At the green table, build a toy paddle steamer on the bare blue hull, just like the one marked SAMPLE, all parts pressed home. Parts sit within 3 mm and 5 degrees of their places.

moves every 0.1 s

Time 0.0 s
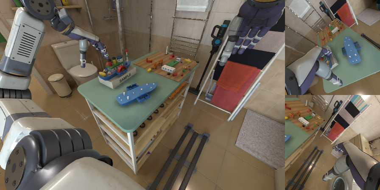C541 R561531330500600500563500577096t515488623i521606624m504606625r487607622l472604602e596511251 L448551365500600500437500422096t515512623i521394624m504394625r487393622l472396602e388564314 E540541

hold
R500499500 L500499500
R500496500e500495500 L500496500e500495500
R500491500e500490500 L500491500e500490500
R500485500e500485500 L500485500e500485500
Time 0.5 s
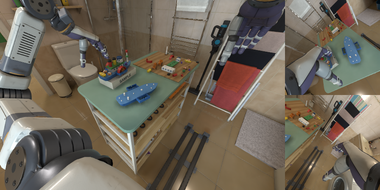C542 R561531330500600500563500577096t515488623i521606624m504606625r487607622l472604602e596510250 L448551365500600500437500422096t515512623i521394624m504394625r487393622l472396602e388563314 E540541

R500481499e500481500 L500481500e500481500
R500476500e499478500 L500476500e500477501
R500472500e498475500 L500472500e502475503
R500473500e498475500 L500473500e501475503
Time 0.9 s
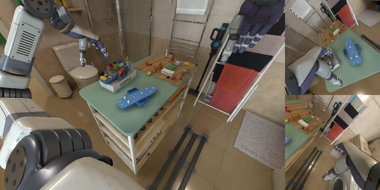C541 R561530330500600500563500577096t515488623i521606624m504606625r487607622l472604602e596509251 L448550365500600500437500422096t515512623i521394624m504394625r487393622l472396602e388562315 E540541

R500476500e500476500 L500476500e501477501
R500477500e500477500 L500477500e500477500
R500477500e500477500 L500478500e500477499
R500477500e500477500 L500477500e500477500
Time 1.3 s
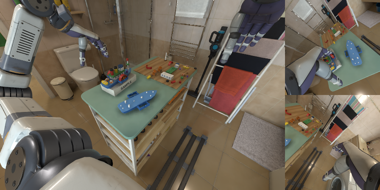C541 R561529330500600500563500577096t515488623i521606624m504606625r487607622l472604602e596510250 L448549365500600500437500422096t515512623i521394624m504394625r487393622l472396602e389563315 E540541

R500477500e500477500 L500477500e500477500
R500477500e500477500 L500477500e500477500
R500476500e500477500 L500476500e500476500
R500477500e500477500 L500477500e500477500
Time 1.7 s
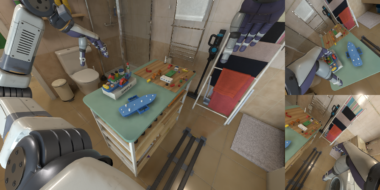C541 R561529330500600500563500577096t515488623i521606624m504606625r487607622l472604602e596510250 L448549365500600500437500422096t515512623i521394624m504394625r487393622l472396602e389563315 E540541

R500478500e500477500 L500478500e500477499
R500479500e501478500 L500479500e499478499
R500477500e500477500 L500477500e500478500
R500477500e500477500 L500477500e500477500
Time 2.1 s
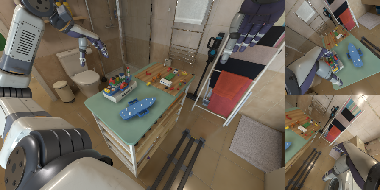C541 R561529330500600500563500577096t515488623i521606624m504606625r487607622l472604602e596510250 L448549365500600500437500422096t515512623i521394624m504394625r487393622l472396602e389563315 E540541

R500477500e500477500 L500477500e500477500
R500477500e500477500 L500477500e500477500
R500476500e500477500 L500476500e500477500
R500477500e500477500 L500477500e500477500
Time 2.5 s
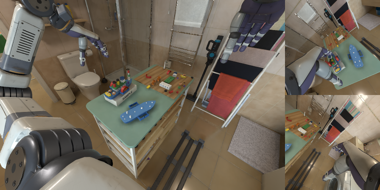C541 R561529330500600500563500577096t515488623i521606624m504606625r487607622l472604602e596510250 L448549365500600500437500422096t515512623i521394624m504394625r487393622l472396602e389563315 E540541

R500477500e500477500 L500477500e500477500
R500478500e500477500 L500478500e500478499
R500478500e500478500 L500478500e500478499
R500479500e500478500 L500479500e500478499
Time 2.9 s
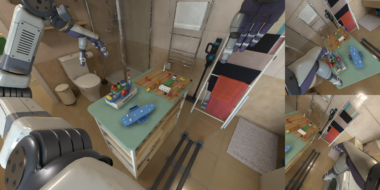C541 R561529330500600500563500577096t515488623i521606624m504606625r487607622l472604602e596510250 L448549365500600500437500422096t515512623i521394624m504394625r487393622l472396602e389563315 E540541

R500477500e500478500 L500477500e500478500
R500478500e500478500 L500478500e500478500
R500479500e501479500 L500479500e500479499
R500484500e502480500 L500483500e498481497
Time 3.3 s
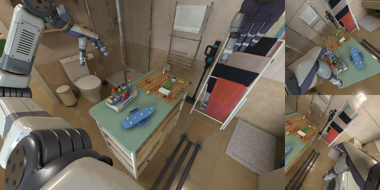C541 R561529330500600500563500577096t515488623i521606624m504606625r487607622l472604602e596510251 L448550365500600500437500422096t515512623i521394624m504394625r487393622l472396602e388563315 E540541

R500487500e502484500 L500487500e498485497
R500493500e501491500 L500493500e500491497
hold
hold
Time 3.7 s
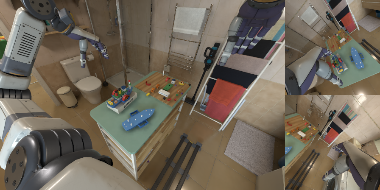C541 R561531330500600500563500577096t515488623i521606624m504606625r487607622l472604602e597511251 L448551365500600500437500422096t515512623i521394624m504394625r487393622l472396602e388564314 E540541

hold
hold
hold
hold
B501500503
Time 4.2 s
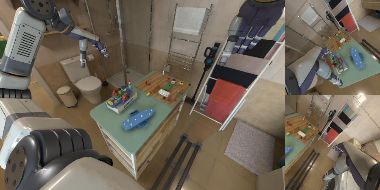C541 R561531330500600500563500577096t515488623i521606624m504606625r487607622l472604602e596510251 L448551365500600500437500422096t515512623i521394624m504394625r487393622l472396602e388563314 E540541

B503500508
B507500514
B510500520
B513499526
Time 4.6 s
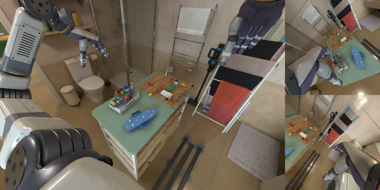C541 R561531330500600500563500577096t515488623i521606624m504606625r487607622l472604602e597510251 L448551365500600500437500422096t515512623i521394624m504394625r487393622l472396602e388563315 E540541

B515499532
B519499538
B522498543
B526497549
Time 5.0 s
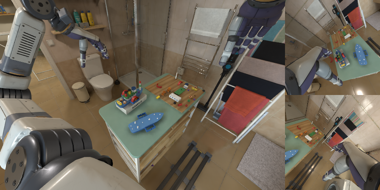C541 R561531330500600500563500577096t515488623i521606624m504606625r487607622l472604602e597510251 L448551365500600500437500422096t515512623i521394624m504394625r487393622l472396602e388563314 E540541

B529495553
B533493559
B536491563
B540489568
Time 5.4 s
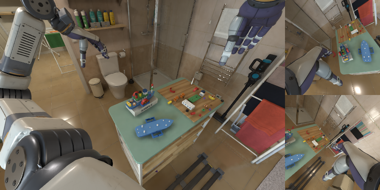C541 R561531330500600500563500577096t515488623i521606624m504606625r487607622l472604602e596510251 L448551365500600500437500422096t515512623i521394624m504394625r487393622l472396602e388563314 E540541

B543486571
B545481574
B547477577
B549474580
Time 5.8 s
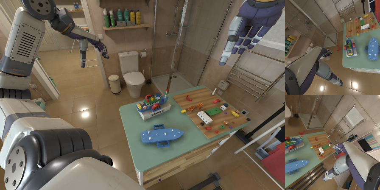C542 R561531330500600500563500577096t515488623i521606624m504606625r487607622l472604602e597510250 L448551365500600500437500422096t515512623i521394624m504394625r487393622l472396602e388563314 E540541

B550470583
B550465586
B549461586
B548457587
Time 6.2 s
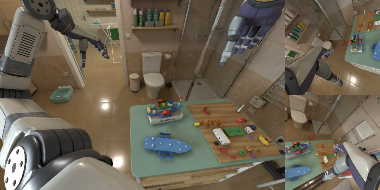C542 R561531330500600500563500577096t515488623i521606624m504606625r487607622l472604602e596510250 L448551365500600500437500422096t515512623i521394624m504394625r487393622l472396602e388563314 E540541

B545454587
B541451586
B538448587
B534447586
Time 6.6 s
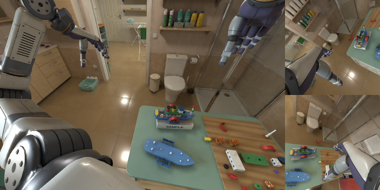C541 R561531330500600500563500577096t515488623i521606624m504606625r487607622l472604602e596510251 L447551365500600500437500422096t515512623i521394624m504394625r487393622l472396602e388563314 E540541

B531446586
B527445585
B521446582
B516449578
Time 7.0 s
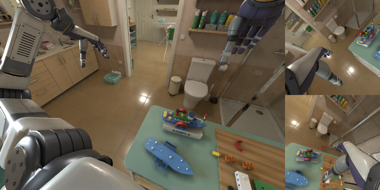C542 R561531330500600500563500577096t515488623i521606624m504606625r487607622l472604602e596510250 L447551365500600500437500422096t515512623i521394624m504394625r487393622l472396602e387563314 E540541

B514450577
B510454573
B506456570
B503460566
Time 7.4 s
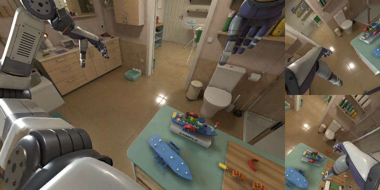C541 R561531330500600500563500577096t515488623i521606624m504606625r487607622l472604602e596510251 L447551365500600500437500422096t515512623i521394624m504394625r487393622l472396602e388563314 E540541

B502464561
B500468556
B498472551
B498475547
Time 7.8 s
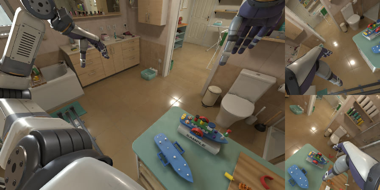C541 R561531330500600500563500577096t515488623i521606624m504606625r487607622l472604602e596510251 L447551365500600500437500422096t515512623i521394624m504394625r487393622l472396602e388563314 E540541

B497478541
B497482535
B497486530
B497489524
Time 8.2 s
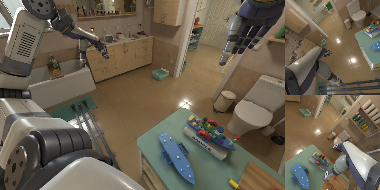C541 R561531330500600500563500577096t515488623i521606624m504606625r487607622l472604602e596510251 L447551365500600500437500422096t515512623i521394624m504394625r487393622l472396602e388563314 E540541

B498492517
B499495512
hold
hold
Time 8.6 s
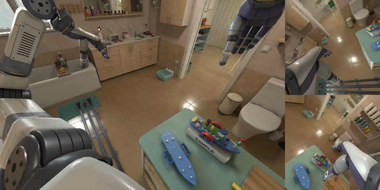C541 R561531330500600500563500577096t515488623i521606624m504606625r487607622l472604602e596510251 L448551365500600500437500422096t515512623i521394624m504394625r487393622l472396602e388563314 E540541

hold
hold
hold
hold
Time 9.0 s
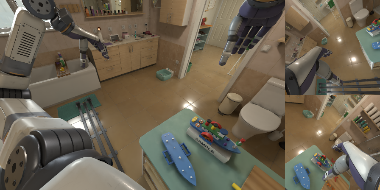C542 R561531330500600500563500577096t515488623i521606624m504606625r487607622l472604602e596510250 L448551365500600500437500422096t515512623i521394624m504394625r487393622l472396602e388563314 E540541

E488504
E463511
E430521
E397531
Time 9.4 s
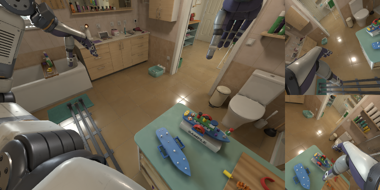C544 R548530337500600500553500585096t515488623i521606624m504606625r487607622l472604602e593510263 L431550358500600500447500415096t515512623i521394624m504394625r487393622l472396602e378563300 E533543

E372538
E357542
E355543
E367540
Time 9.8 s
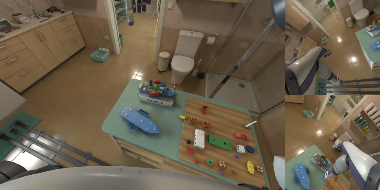C552 R492527349500600500507500600096t515488623i521606624m504606625r487607622l472604602e567507304 L379547312500600500493500400096t515512623i521394624m504394625r487393622l472396602e360560236 E505552

E392532
E427522
hold
hold
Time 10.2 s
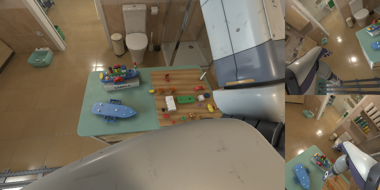C560 R442525336500600500463500593096t515488623i521606624m504606625r487607622l472604602e529505328 L356545254500600500537500407096t515512623i521394624m504394625r487393622l472396602e371557177 E479559

hold
hold
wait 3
Rm500499500
Ri498500500m500485500r500492501l500499501
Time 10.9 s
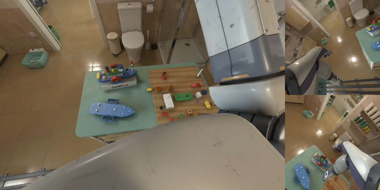C560 R439525334500600500460500592096t515488623i521606624m504606625r487607622l472604602e526504329 L356545249500600500540500408096t515512623i521394624m504394625r487393622l472396602e373557173 E477560

Ri496500500m500453485r500462496l502480507
Ri495500500m501444465r502437471l505448498
Rm502457453r502445450l507437471
Ri498500500m502481463r502472451l505457452
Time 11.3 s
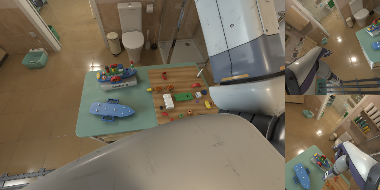C560 R439525334500600500460500592074t515488623i516605624m505549593r489545596l476553601e526504329 L356545249500600500540500408096t515512623i521394624m504394625r487393622l472396602e373557173 E477560

Rr501495472
Rl500500481
Rr500501497
Rr500500498
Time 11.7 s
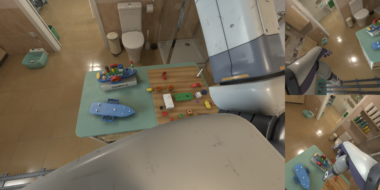C560 R439525334500600500460500592072t515488623i516605624m506543575r490540568l478539561e526504329 L356545249500600500540500408096t515512623i521394624m504394625r487393622l472396602e373557173 E477560

R499501498499499501500
R496504496497498502500
R494507492494497503500
R491509489490496505500
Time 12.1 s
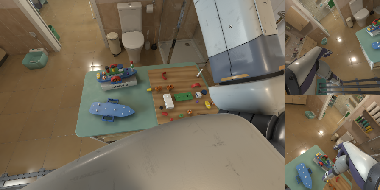C560 R437526333498600496458503591072t515488623i516605624m506543575r490540566l478538560e525506330 L356545249500600500540500408096t515512623i521394624m504394625r487393622l472396602e373557173 E477560

R489510485488494506500e502510506
R487511481485493508500e503511507
R486510476482492510500e503514509
R485508472478492511500e502519511
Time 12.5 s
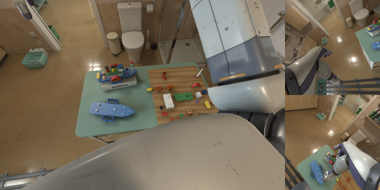C560 R433529326491598480451513586072t515488623i516605624m506543575r490540566l478538560e526510332 L356545249500600500540500408096t515512623i521394624m504394625r487393622l472396602e373557173 E477560

R486506468475492513500e503524513
R486502465472492514500e504526513
R488496463468493515500e505528513
R490488463465493516500e505531513
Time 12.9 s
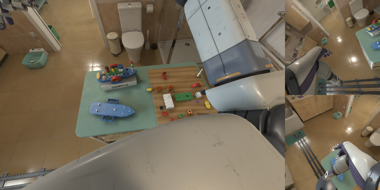C560 R427530310478579443437533570072t515488623i516605624m506543575r490540566l478538560e527519337 L356545249500600500540500408096t515512623i521394624m504394625r487393622l472396602e373557173 E477560

R493480463461494517500e506535513
R497470468457495518500e508539513
R501461474453497518500e510542512
R507453486450498517500e509543510
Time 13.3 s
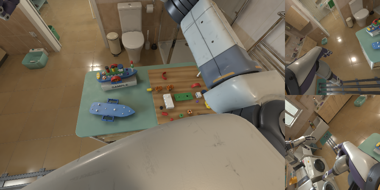C560 R425518296470531410424549542072t515488623i516605624m506543575r490540566l478538560e530533342 L356545249500600500540500408096t515512623i521394624m504394625r487393622l472396602e374557173 E477560

R512447499447499516500e511545508
R518443516443500515500e512549507
R523443534440501514500e514549504
R528448553437501512500e516552501
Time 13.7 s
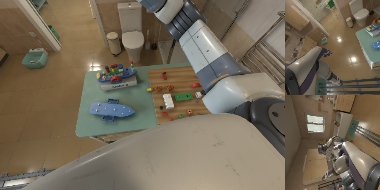C560 R429497298470468410415552510072t515488623i516605624m506543575r490540566l478538560e534550344 L356545249500600500540500408096t515512623i521394624m504394625r487393622l472396602e374557173 E477560

R531457570435501510500e517553498
R533472583434501508500e517551495
R531488591432499505500e516550492
R528507593431496502500e514548489
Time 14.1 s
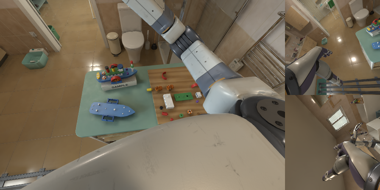C560 R443479332477405478410529469072t515488623i516605624m506543575r490540566l478538560e541569343 L356545249500600500540500408096t515512623i521394624m504394625r487393622l472396602e373557173 E477560

R522526589430493500500e512543488
R517544582429490498500e512541486
R511563572429487496500e512538485
R507579560429486495500e512537483
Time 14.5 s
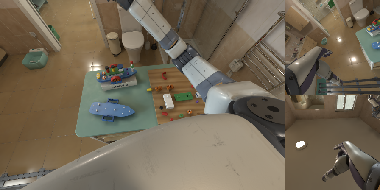C560 R449495368470425559415492447072t515488623i516605624m506543575r490540566l478538560e546584339 L356545249500600500540500408096t515512623i521394624m504394625r487393622l472396602e373557173 E477560

R504593543429485494500e513536482
R503603523430484492500e513535480
R505612504430483490500e515536477
R511620486430483488500e518537473
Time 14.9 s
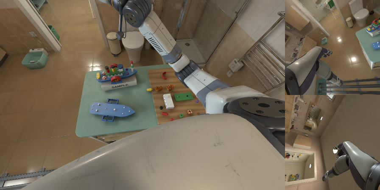C560 R450536380450504586423453457072t515488623i516605624m506543575r490540566l478538560e552597331 L356545249500600500540500408096t515512623i521394624m504394625r487393622l472396602e374557173 E477560

R520625471430485486500e522538468
R531625458432487484500e525538462
R541616449437488483500e527536458
R551602446445489483500e531531456
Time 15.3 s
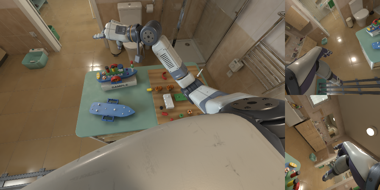C560 R461586364446575538417445491072t515488623i516605624m506543575r490540566l478538560e562612317 L356545249500600500540500408096t515512623i521394624m504394625r487393622l472396602e374557173 E477560

R560586453455492485500e536524456
R567572467469495487500e541517457
R572563481481498489500e545509458
R574555488489499490500e547502460
